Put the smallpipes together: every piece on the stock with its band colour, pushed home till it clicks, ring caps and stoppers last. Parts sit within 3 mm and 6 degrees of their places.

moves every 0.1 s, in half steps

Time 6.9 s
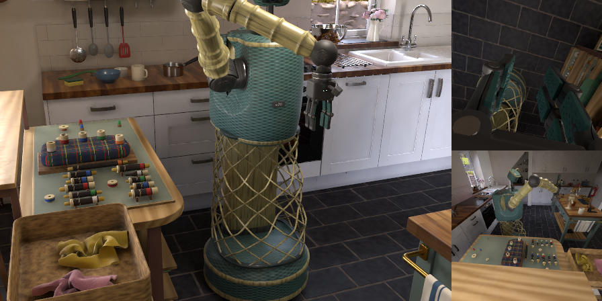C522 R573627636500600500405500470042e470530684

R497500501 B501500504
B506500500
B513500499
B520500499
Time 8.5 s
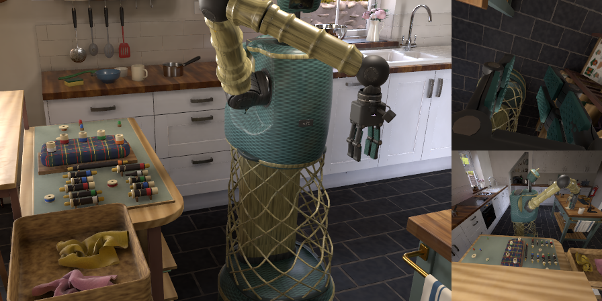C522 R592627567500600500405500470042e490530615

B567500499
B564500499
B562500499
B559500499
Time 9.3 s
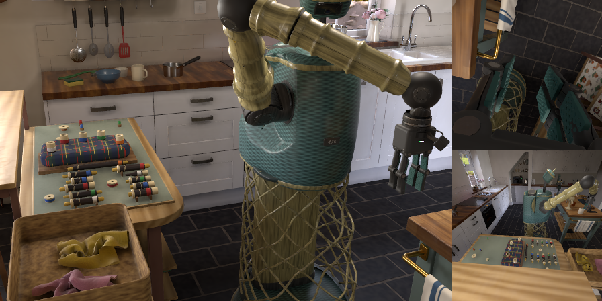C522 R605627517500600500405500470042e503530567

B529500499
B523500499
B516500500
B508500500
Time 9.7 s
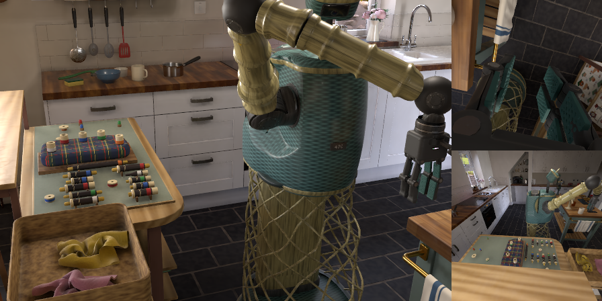C522 R607627507500600500405500470042e505530557

B502500499
B499500494
B499500487
B500500480
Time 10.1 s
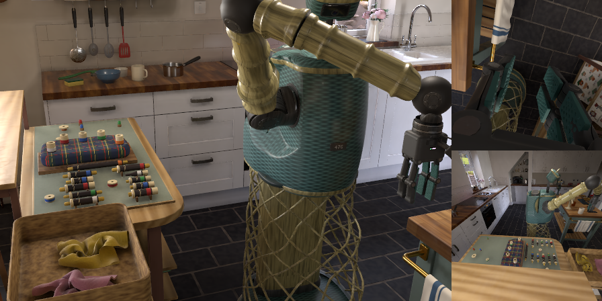C522 R604627507500600500404500472042e503530558

R498500499 B500500474
B500500468
R499498502 B500500461
B500500455
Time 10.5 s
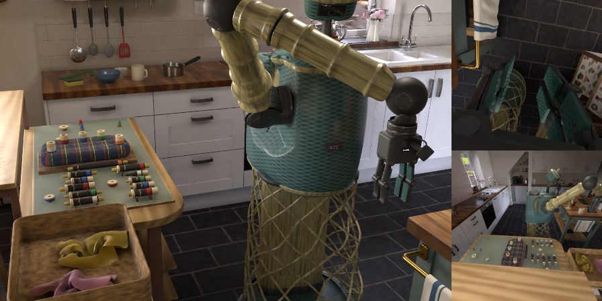C522 R587627505500600500402500482042e491530565

R497500501 B500500450
B500500445
B500500440
B500500436
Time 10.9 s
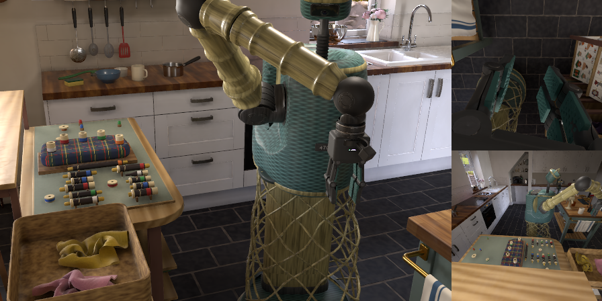C522 R557627506500600500400500498042e473530582

R500500500 B500500432
B500500429
B500500425
B500500422
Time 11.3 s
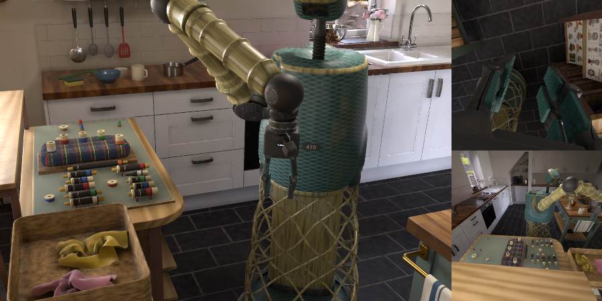C522 R519627514500600500402500520042e454530607

R499498502 B500500420
B500500420
B500500417
B500500417
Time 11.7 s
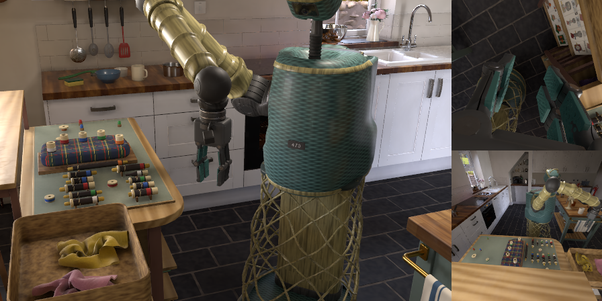C522 R479627534500600500410500544042e439530640

B500500417
B500500418
B500500418
B500500419
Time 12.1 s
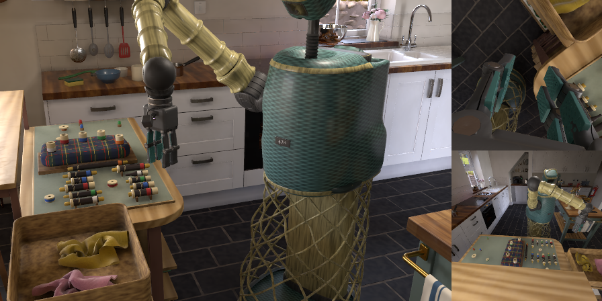C522 R446627564500600500424500565042e434530677

B500500422
B500500425
B500500427
B500500431
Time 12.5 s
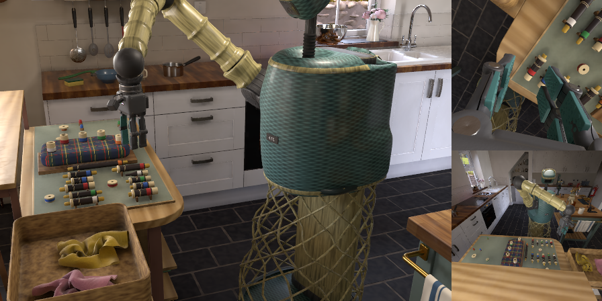C522 R422627598500600500442500581042e437530710

B500500435
R501500498 B500500440
R502500497 B500500444
B500500448
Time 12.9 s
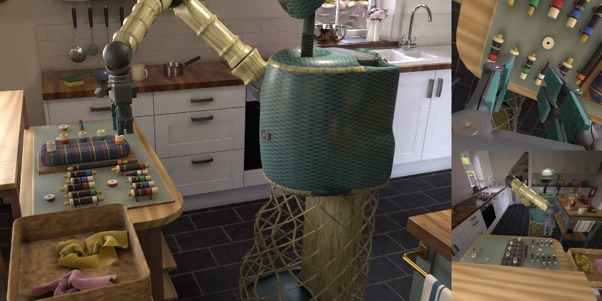C522 R409627629500600500458500591042e445530736

B500500454
B500500460
B500500466
B500500472
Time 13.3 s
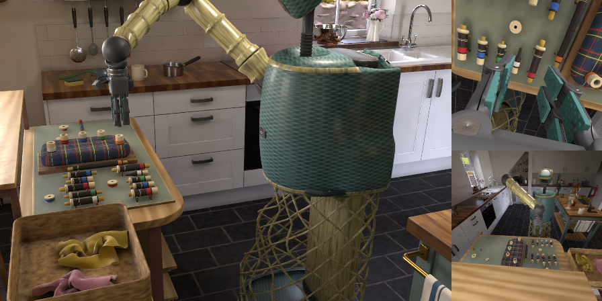C522 R404627650500600499470501595042e453530753

R501500496 B500500478
B500500485
R501500496 B500500492
hold
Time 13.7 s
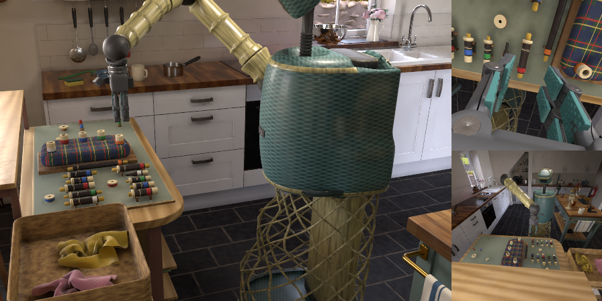C522 R403627659500600499475500597042e457530758

hold
R506514499
R512532500500498500500
R518560502500494500500
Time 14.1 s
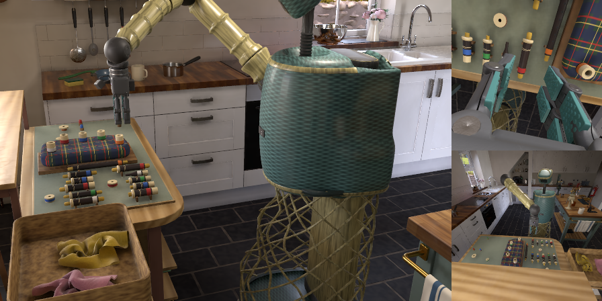C522 R404631659500600500474500597042e456531758

R522584503500492500500
R522600503500492500500
R516602501500494500500
R510588499500496500500
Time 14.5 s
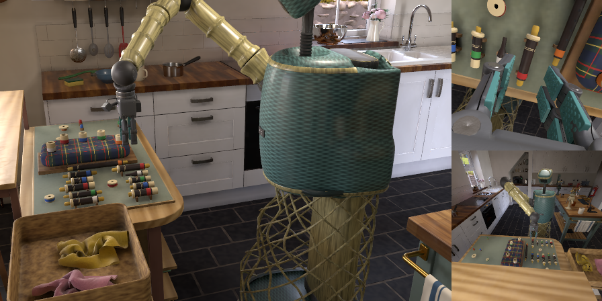C522 R408652659500600500469500595042e450537756

R506568499
R503544502
R502524501
hold
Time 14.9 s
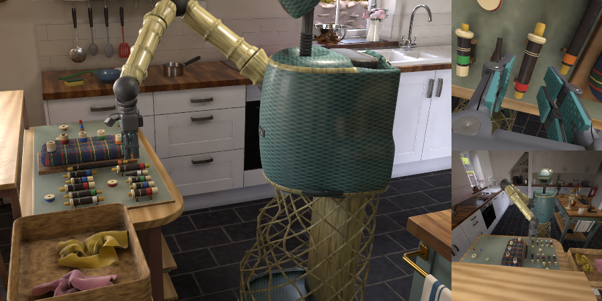C522 R409663659500600500468500595042e446541753

hold
hold
hold
R500518500
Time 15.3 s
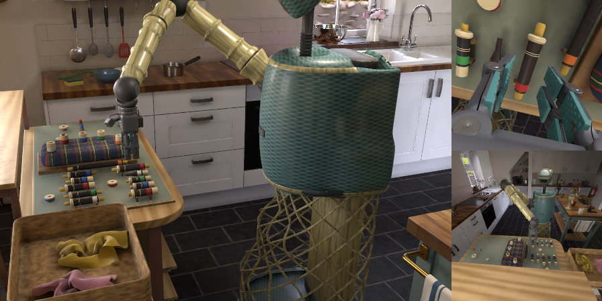C522 R409663659500600500468500595042e446541753

R500536500
R499544502
R501544503
R502536501
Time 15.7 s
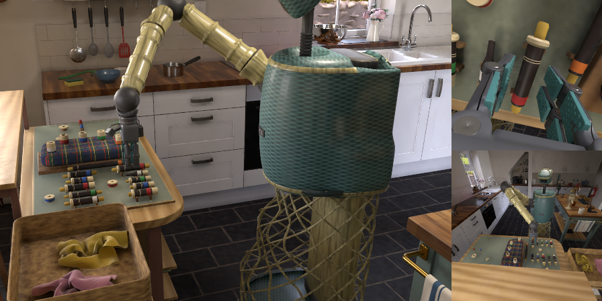C522 R409673660500600500468500595042e443544751

R500524500
R500512500
hold
hold
R501500498
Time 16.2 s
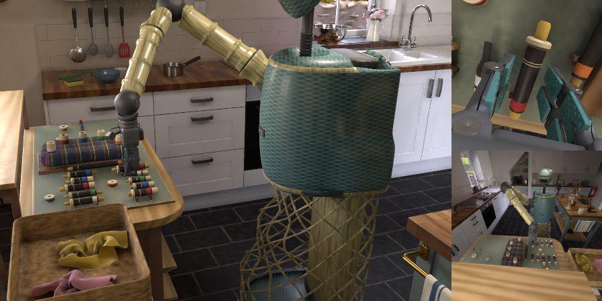C522 R409675660500600500468500595042e442546750

R501500498
hold
R501498498
hold
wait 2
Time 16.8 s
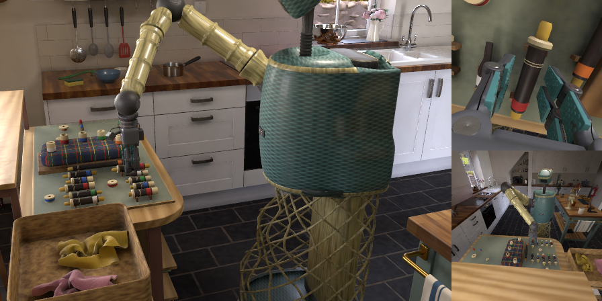C522 R409675659500600500468500595042e442546749

R500500500500500500460
R500500500500500500460
R500500500500500500460
R501500498500500500473
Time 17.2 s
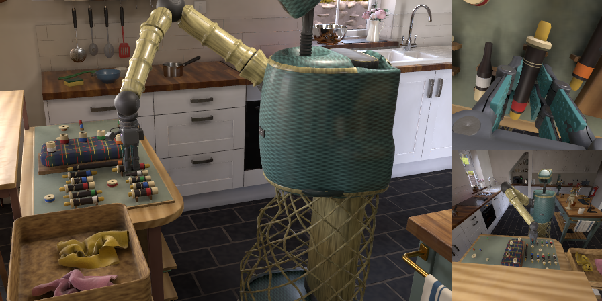C522 R409675659500600500468500595021e442546749

hold
hold
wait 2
R500484500
R499464502
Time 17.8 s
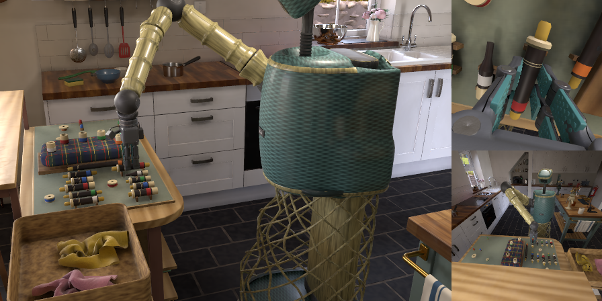C522 R409673659500600500468500595021e443545750

R493434503501504510500e537452505
R487412506502508523500
R480410508504512534500
R471422512503516543500
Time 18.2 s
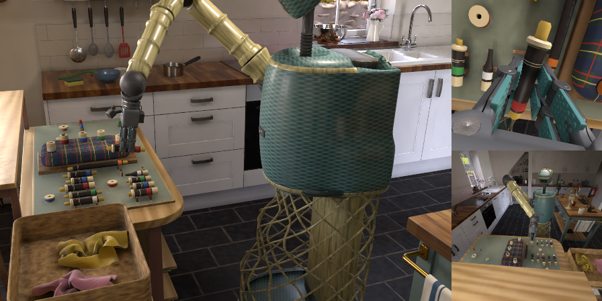C522 R405655661480598502476493597021e454531750

R461438515504518545500
R456450519505518547500
R449460524504518548500
R443468525504518548500
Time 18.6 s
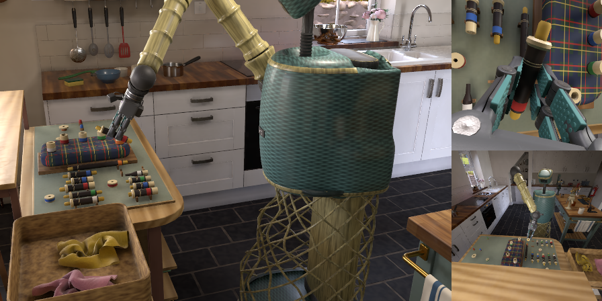C522 R394645666448585509493485599021e471514736

R436476528504518548500
R433482530504518548500
R433486530504518545500
R431488532503518547500
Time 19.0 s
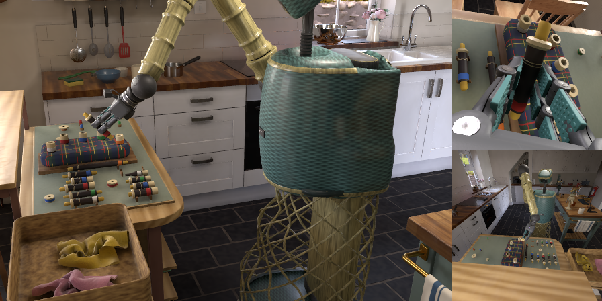C522 R380640673424562520513484598021e477511716

R430490530504518548500
R428490529504518548500
R428490529504518548500e458546436
R428490534504518548500e454554436
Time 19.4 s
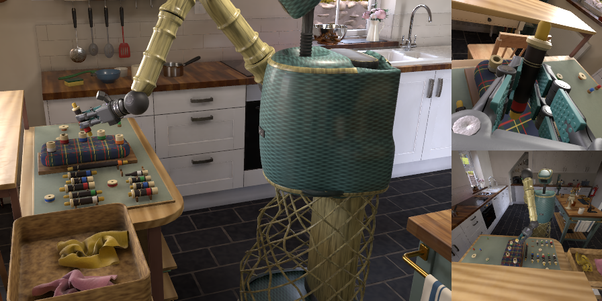C522 R364637680411532532531489595021e470518704

R422496535503516547500e445564442
R418504537503516543500
R426510535502512533500
R441514528502508523500
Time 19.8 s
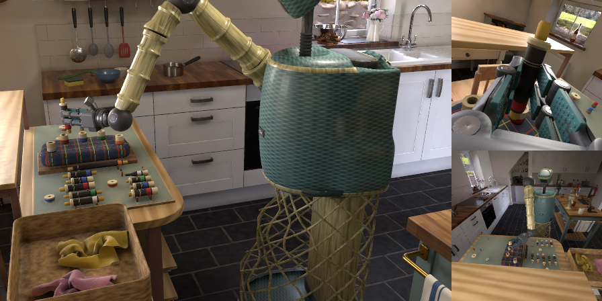C522 R347638687409506542542498591021e458532695

R460512521502506516500
R473510516502504508500
R482508512501502506500
R490506508
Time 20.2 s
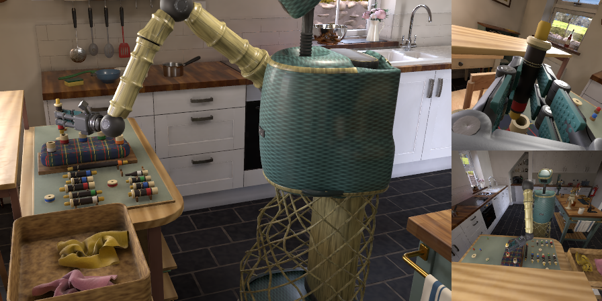C522 R342640691410500544544500590021e452539694

R495502504
hold
hold
R503502507e502498497
